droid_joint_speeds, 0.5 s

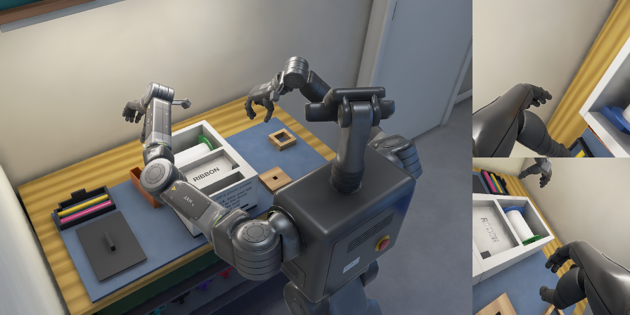R joints 56 32 -30 110 51 -99 20, 497 -164 290, 2 -1 -100, 90 43 2, 32, tips 15 23 124, 24 71 126, 7 70 126, -10 40 66, -22 39 60. L joints 82 11 -63 47 36 -72 11, 718 166 255, 10 39 -91, -97 24 0, 93, tips 15 7 124, 22 -101 125, 4 -101 125, -12 -101 122, -28 -100 104. Torso joints 361. Base. Camera -432 589 1222, 60 -42 -68, -59 -81 -1

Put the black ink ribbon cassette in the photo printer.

[0.00, 0.01, 0.01, 0.01, 0.01, 0.00, 0.00, 0.67, 0.000, 0.000, 0.000, 0.000, 0.000, 0.000, 0.000, 0.000, 0.000, 0.000, 0.000, 0.000, 0.000, 0.000, 0.000, 0.00, 0.00, 0.00, 0.01, 0.00, -0.01, 0.00, 0.03, 0.000, 0.000, 0.000, 0.000, 0.000, 0.000, 0.000, 0.000, 0.000, 0.000, 0.000, 0.000, 0.000, 0.000, 0.000, 0.000, 0.053, 0.197, -0.138]
